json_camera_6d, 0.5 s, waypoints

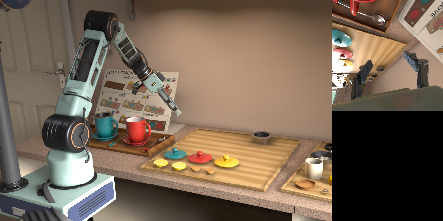R 39 -5 1763, 63 73 28, -14 -25 96, 107. Base. Camera 1411, -6 -96 -27
{"arm": {"position": [0.039, -0.005, 1.763], "rotation": [-0.766, 0.640, 0.053, -0.141, -0.249, 0.958], "gripper": 0.107}, "base": [0.000, 0.000, 0.000]}

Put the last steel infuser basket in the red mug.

{"arm": {"position": [0.236, 0.004, 1.720], "rotation": [-0.761, 0.649, 0.016, -0.191, -0.248, 0.950], "gripper": 0.107}, "base": [0.000, 0.000, 0.000]}
